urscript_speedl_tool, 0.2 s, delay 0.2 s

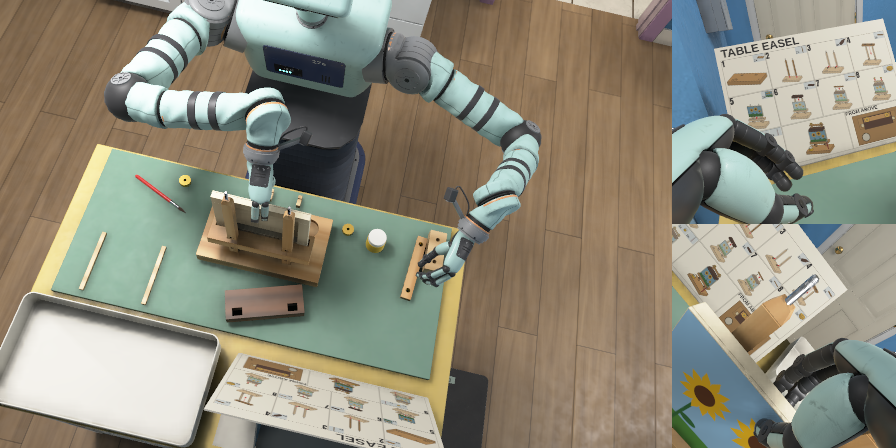R -50 1072 502, -3 100 -4, -13 -4 -99, 19, tips 14 26 103, 20 58 106, 5 56 105. L 278 1129 403, -62 78 -6, 7 13 99, 13, tips 13 -26 105, 20 -52 105, 6 -52 105. Base. Camera 1312, 8 91 40, 100 -9 0

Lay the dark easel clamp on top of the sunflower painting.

speedl(in_tool([0.000, 0.002, -0.027, 0.00, 0.00, 0.00]), a=5) # right
rq_move(159) # right
set_thumb([0.000, 0.000, 0.000]) # right
set_index([0.000, 0.000, 0.000]) # right
set_middle([0.005, -0.001, -0.002]) # right
speedl(in_tool([0.000, 0.000, 0.000, 0.00, 0.00, 0.00]), a=5) # left
rq_move(213) # left
set_thumb([0.000, 0.000, 0.000]) # left
set_index([0.000, 0.000, 0.000]) # left
set_middle([0.000, 0.000, 0.000]) # left
set_base([0.000, 0.000, 0.00])
